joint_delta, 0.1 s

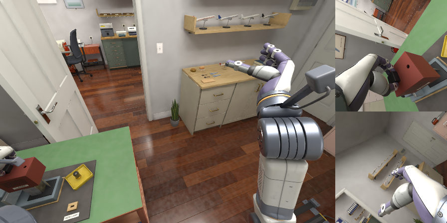R joints 37 1 -24 135 -19 -69 105, 540 -68 665, 73 66 17, 63 -75 20, 96, tips 15 -12 123, 21 106 124, 4 106 125, -13 107 122, -28 104 102. L joints -40 34 65 113 32 -74 -6, 207 712 268, -22 35 -91, -83 -55 -1, 27, tips 16 -25 124, 24 -67 125, 6 -67 125, -10 -43 56, -22 -42 51. Torso joints 896. Base. Camera 132 26 779, 74 23 -63, 30 -96 0

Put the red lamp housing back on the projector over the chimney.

R500501500500501500500500 L501499498498500503500485t503466487i498518494m499517493r500500500l500500500 B500500500
